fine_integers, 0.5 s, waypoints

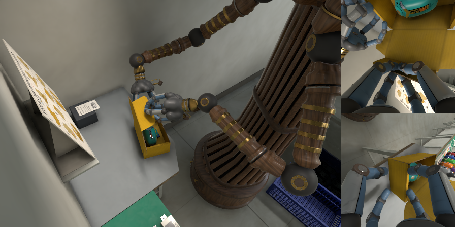R 656 -34 876, -13 67 -73, 59 64 49, 76, tips 0 -48 179, 47 0 178, 0 48 179, -47 0 179. L 655 105 1040, 82 -34 -46, -19 59 -79, 4, tips 0 11 178, 11 1 179, 0 -13 177, -11 -3 178. Base. Camera 700 798 1808, -14 -65 -75, -99 14 6
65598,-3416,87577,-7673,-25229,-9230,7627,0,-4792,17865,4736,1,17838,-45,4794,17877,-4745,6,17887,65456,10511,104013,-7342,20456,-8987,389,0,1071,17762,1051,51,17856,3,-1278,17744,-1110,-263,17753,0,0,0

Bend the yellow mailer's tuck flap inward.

65529,-3554,86908,-7694,-25374,-8944,6109,0,-4817,17866,4088,-786,17659,-620,4301,17801,-4754,6,17881,65412,10400,100091,-5224,17900,-8837,0,0,-202,16976,-892,-17,16584,-49,739,16540,756,374,16620,8,2,-2
